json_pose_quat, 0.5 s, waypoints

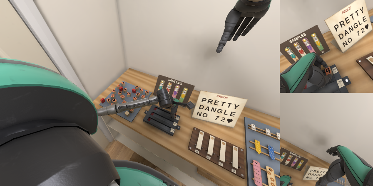R 553 52 1225, 0 0 -100, 100 0 0, 96, tips 15 -12 123, 21 106 124, 4 106 125, -13 107 122, -28 104 102. L 454 100 842, -8 -25 -97, -98 -13 11, 10, tips 15 -28 124, 16 -62 126, 7 -45 63, -10 -42 56, -22 -41 51. Base. Head 37 46. Camera 83 49 1389, 52 42 -74, 60 -80 -3
{"right": {"position": [0.553, 0.052, 1.225], "rotation": [0.001, -0.707, -0.708, 0.000], "gripper": 0.096, "thumb": [0.015, -0.012, 0.123], "index": [0.021, 0.106, 0.124], "middle": [0.004, 0.106, 0.125], "ring": [-0.013, 0.107, 0.122], "little": [-0.028, 0.104, 0.102]}, "left": {"position": [0.454, 0.100, 0.842], "rotation": [0.120, 0.751, -0.647, 0.052], "gripper": 0.010, "thumb": [0.015, -0.028, 0.124], "index": [0.016, -0.062, 0.126], "middle": [0.007, -0.045, 0.063], "ring": [-0.010, -0.042, 0.056], "little": [-0.022, -0.041, 0.051]}, "base": [0.000, 0.000, 0.000], "head": [0.649, 0.801]}

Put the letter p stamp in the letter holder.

{"right": {"rotation": [0.000, -0.707, -0.707, 0.000]}, "left": {"position": [0.451, 0.098, 0.837], "rotation": [0.077, 0.747, -0.653, 0.093], "gripper": 0.000, "thumb": [0.016, -0.042, 0.121], "index": [0.018, -0.048, 0.121], "little": [-0.021, -0.041, 0.051]}}
